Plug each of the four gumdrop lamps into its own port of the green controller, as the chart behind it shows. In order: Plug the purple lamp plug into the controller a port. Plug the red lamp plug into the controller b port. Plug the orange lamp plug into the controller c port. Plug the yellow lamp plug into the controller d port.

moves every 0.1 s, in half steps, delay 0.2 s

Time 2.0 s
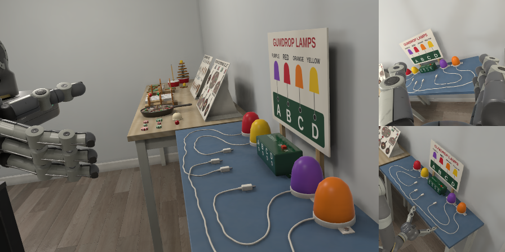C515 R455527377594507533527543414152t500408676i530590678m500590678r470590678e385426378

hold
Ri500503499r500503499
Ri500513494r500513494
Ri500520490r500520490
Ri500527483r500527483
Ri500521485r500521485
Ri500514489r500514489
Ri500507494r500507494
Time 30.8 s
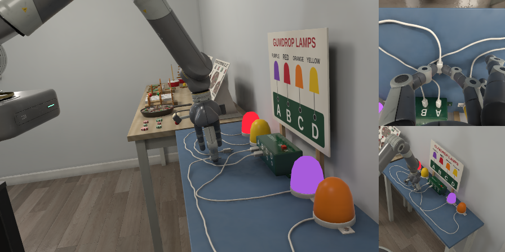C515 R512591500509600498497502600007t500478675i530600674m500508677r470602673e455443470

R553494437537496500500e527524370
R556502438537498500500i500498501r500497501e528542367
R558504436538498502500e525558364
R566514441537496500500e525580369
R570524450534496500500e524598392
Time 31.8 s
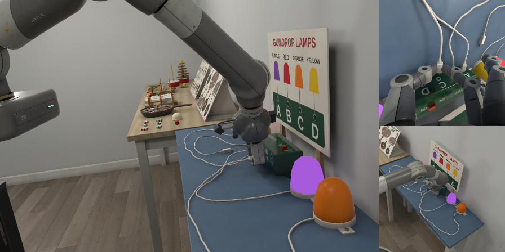C515 R541589477505587550493451587007t500478675i530595676m500508677r470594676e466464420

hold
R501500502
R509500499500502500500
R516500498500504503500
R516500501
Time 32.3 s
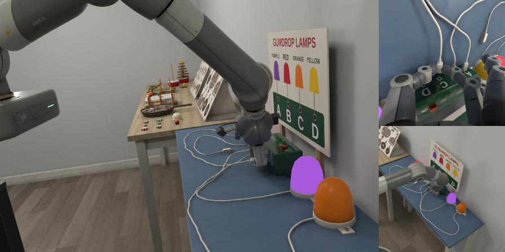C515 R541590477506586550493450586007t500478675i530595676m500508677r470594676e466466419

R514502502
R513502501
R513500501
R517500500
R520502500
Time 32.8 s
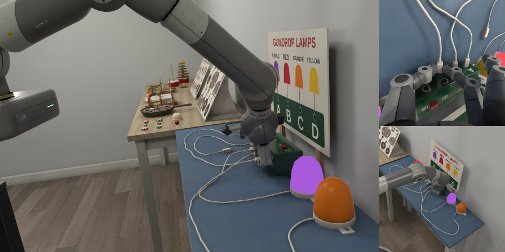C515 R545590478505586550495450586007t500479675i530595676m500509677r470594676e467468421

R524502500
R523506501
hold
hold
R510504497
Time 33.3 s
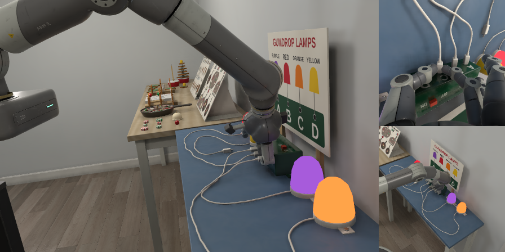C515 R547590478505586550496450586007t500479674i530595676m500509677r470594676e468470423

R506502498
R502502499
R498502497
hold
hold
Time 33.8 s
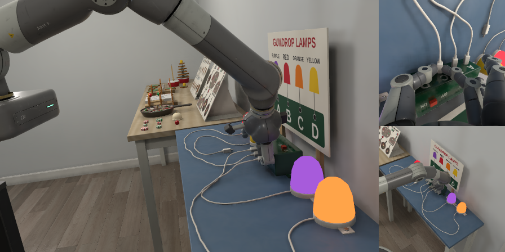C515 R547590478506586550495450586007t500479674i530595676m500509677r470594676e468470422

R500502497
Rt500521491m500468481
Rt500507497m500488495
Rt500499500m500501500
Rt500498500m500501500
R502502499t500497500m500502500
Rt500496500m500502499
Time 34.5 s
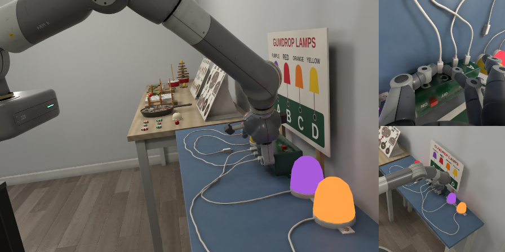C515 R547590478506586550495450586011t500478675i530595676m500512678r470594676e468469422

Rt500495501i500515492m500510500r500514493
Rt500497501i500517491m500512500r500517491
Rt500500501i500520487m500509501r500517490
Rt500502501i500515489m500503501r500516489
R497498500t500503500i500513489m500499500r500515489
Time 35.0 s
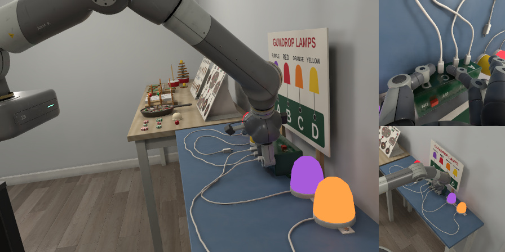C515 R547590477506586550495450587026t500473675i530609669m500522678r470608669e468470422

R488484497t500503499i500507494m500493498r500509493
R477468499499500498500t500501500i500505496m500499500r500505496
R459464525492500499500t500504499i500500501m500494498r500499500
R443472558480498500500t500500501i500501499m500502501r500501499
R443484582470496499500r500502498
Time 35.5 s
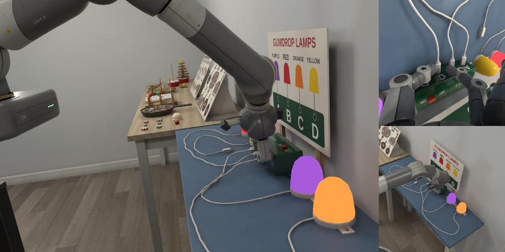C515 R543585478507587549495451587022t500476675i530625657m500520677r470625657e466465421

R453494593464496498500i500501499e489446619
R464500594463498500500e493472621
R473504593462498498500e492488626
R474506597463496497500e489502626
R474508597466496497500e489516619
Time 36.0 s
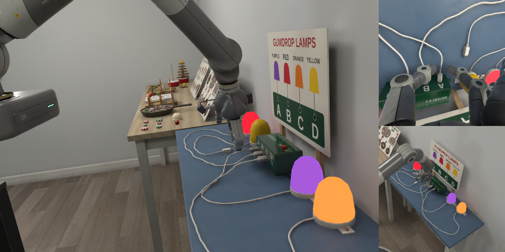C515 R530583500507597522492478597023t500476676i530625657m500522678r470623659e462449446

R478508582472498498500e489522599
R484506563479500498500
R492504533
hold
hold
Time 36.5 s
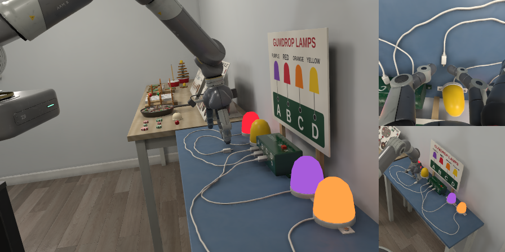C515 R524585521509600498490503599023t500476676i530625657m500522678r470623659e459452474

hold
R498520501500498500500
R498538501
R499544498500498500500
R500538500
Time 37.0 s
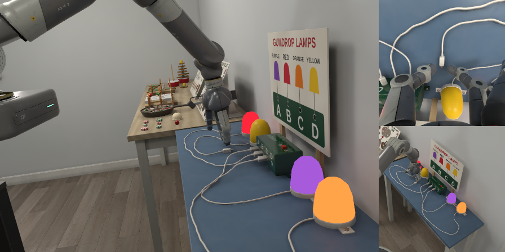C515 R524588522509600497490504599023t500476676i530625657m500522678r470623659e459454476

R498530501
R500522500
hold
R500510497t500505500m500497501r500502498
Rt500506500
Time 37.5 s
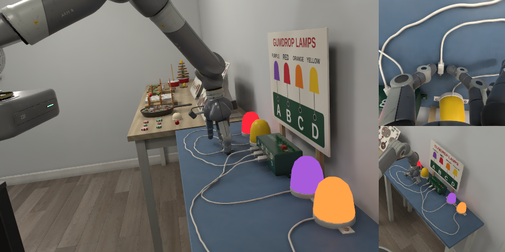C515 R524595522509600498489503599022t500476676i530625657m500521677r470623659e461460478

hold
Rt500506499m500496500
Rt500506499m500496500
Rt500506499m500496500
Rt500505500m500500501
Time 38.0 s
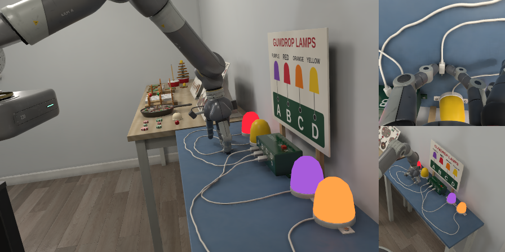C515 R524595522509600498489503599014t500481676i530625657m500518678r470622659e461460477

Rt500510496i500497503m500485494r500501499
Rt500520490i500493506m500469484r500498502
Rt500528484i500493506m500457474r500494505
Ri500492506r500492506
Ri500492506r500492506
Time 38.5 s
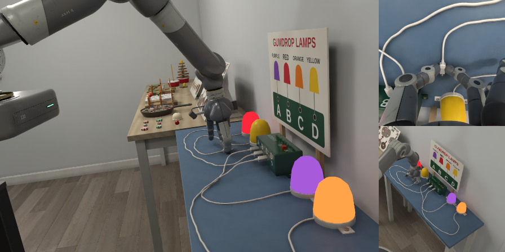C515 R524595521509600497489504599008t500485675i530620661m500516677r470620661e461460477

Rt500526486i500492506r500494504
Ri500492505r500498501
Ri500492505
R498504501i500492505r500503498
R498484501i500492505
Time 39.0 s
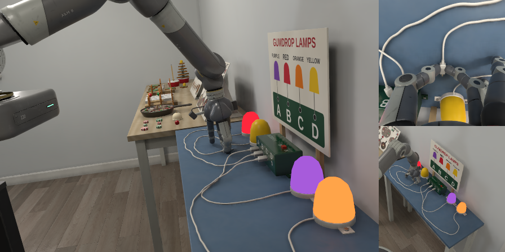C515 R524595521509600497489504599007t500486674i530608669m500516676r470605672e461460477

R499460496
R503444473507500500500
R508446445516502501500
R516466420521502502500
R519490406525502504500
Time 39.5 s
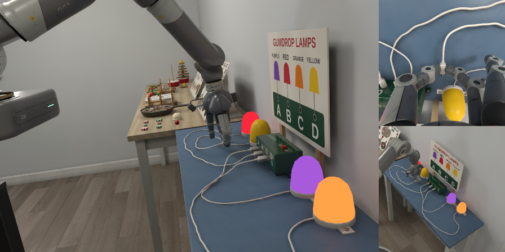C515 R524587518509600501489500599007t500486674i530600675m500516677r470605672e460454474

R518502398528504505500e512498376
R519502396532504504500e505504380
R518502398532504504500e501514381
R518504398532504504500e499524382
R520504397530502503500e495536380
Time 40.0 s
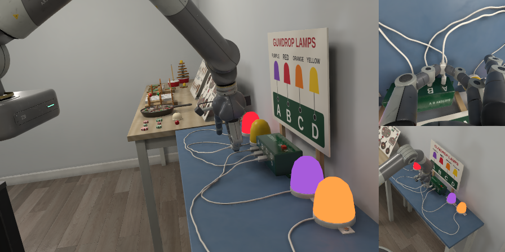C515 R530584492507596526492475596007t500486674i530599675m500516677r470606672e462449443

R521506402527502503500e491548381
R528514416523504501500e496558405
R538524436517502500500
R538528468508500501500
R530526491
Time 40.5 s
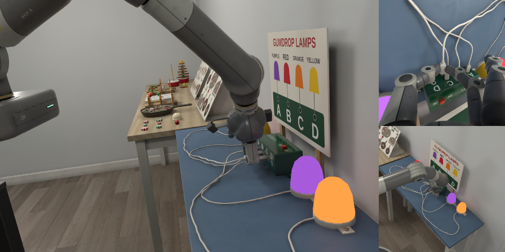C515 R536586467506588548496452588007t500486674i530599675m500516677r470606672e461459413

R516514501
hold
R500500497
hold
hold
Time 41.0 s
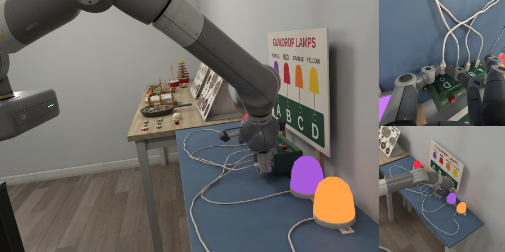C515 R542591465505587550496450587007t500486674i530599675m500516677r470606672e464469411

R507498500
R514498500
R516500501
R514502502
R512502503
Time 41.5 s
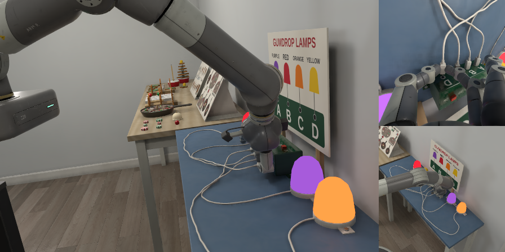C515 R544590465505587550496450587007t500486674i530599675m500516677r470606672e464470411

R511500502
R514502500
R517502500
R519502499
R520502500
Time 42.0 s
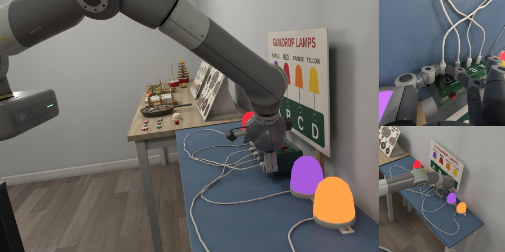C515 R546591465504587550496450587007t500486674i530599675m500516677r470606672e466472413

Rt500525487m500457474r500502498
Rt500526486m500458476
R509502499
R504502499
R499500498
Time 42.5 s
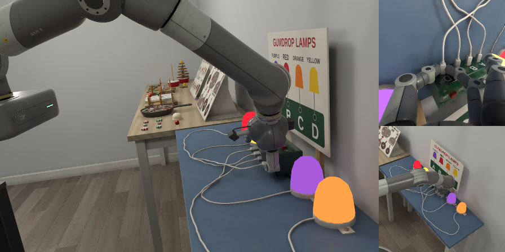C515 R547591465504586550496450587007t500486674i530599675m500516677r470603674e466473414

R496500498
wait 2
R500500497
R502500499t500520490m500467483r500505497
Rt500507497m500488496r500502499
R502500499t500499500m500501500r500501500
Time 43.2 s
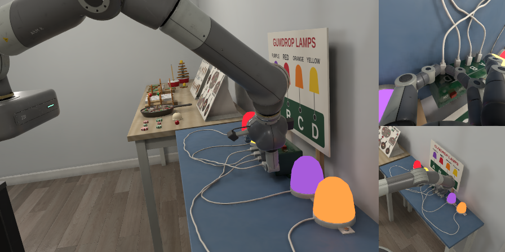C515 R547591465505587550496450587007t500486674i530599675m500516677r470602674e466472413

Rt500498500m500502500r500499500
Rt500497500m500502500
R501500502t500496500m500503500r500497502
Rt500493501i500512492m500504500r500510494
Rt500493501i500519488r500515490
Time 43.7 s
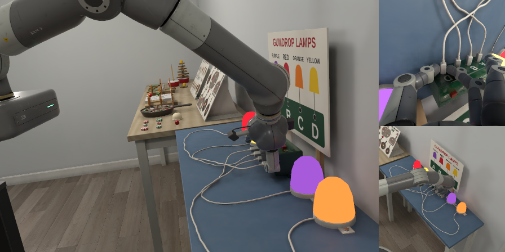C515 R547591465505587550496450587014t500483675i530599675m500520678r470601674e466473413

Ri500519487m500501501r500515489
Ri500513490r500508494
Rt500498500r500505496
Ri500505496r500505496
Ri500505496m500501500r500505496
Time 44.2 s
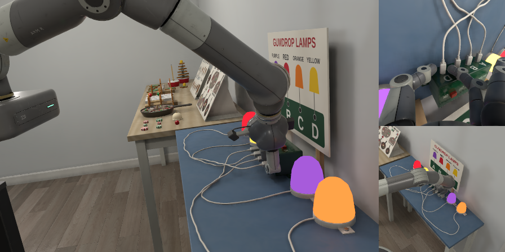C515 R547591465505587550496450587024t500476675i530619662m500523678r470614666e466473413

Ri500505496r500505496
R498496501t500496501m500504500r500505496
R491482494t500487501m500512500r500505496
R479468488t500485500m500514499r500505495
R458454496495500496500
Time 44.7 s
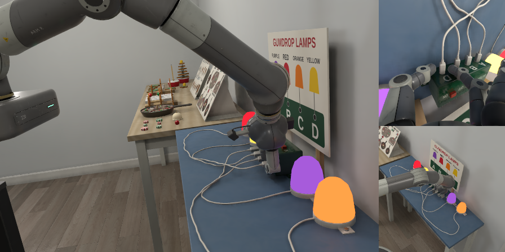C515 R547590465505587550496450587029t500474676i530624658m500525678r470620661e466472413

R437444511490502493500m500505500r500504496
R436428521482504488500e448384513
R445414527475502486500t500499500e442382529
R454412528472502485500e441386552
R460418526472504485500e439394573
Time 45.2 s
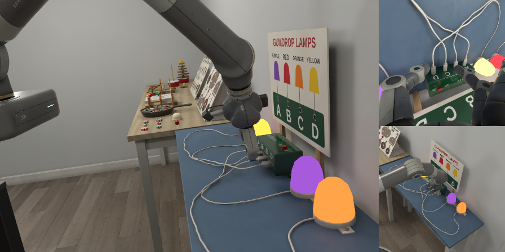C515 R534574467513591540494460592055t500460676i530625657m500538678r470621660e456450412

R467430523479502488500r500505496e445416571
R473446517485500493500e456442556
R486470508493500497500r500503497e475470530
hold
hold
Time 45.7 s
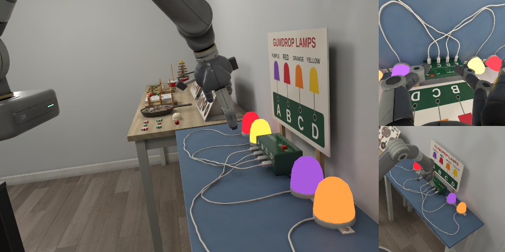C515 R524555472525594522492479597055t500460676i530625657m500538678r470625657e440424428

hold
hold
hold
hold
hold
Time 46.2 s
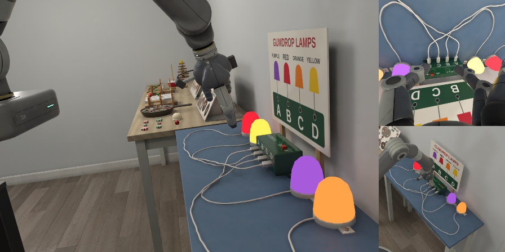C515 R524555472524594522493479597055t500460676i530625657m500538678r470625657e439423429

hold
hold
hold
hold
hold
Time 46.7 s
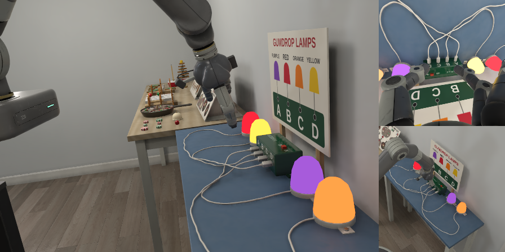C515 R524555472524594522493479597055t500460676i530625657m500538678r470625657e439424429

hold
hold
hold
hold
hold
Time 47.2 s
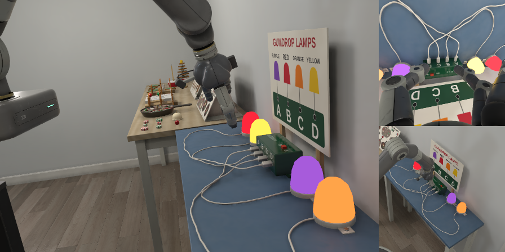C515 R524555472524594522493479597055t500460676i530625657m500538678r470625657e439424429

done
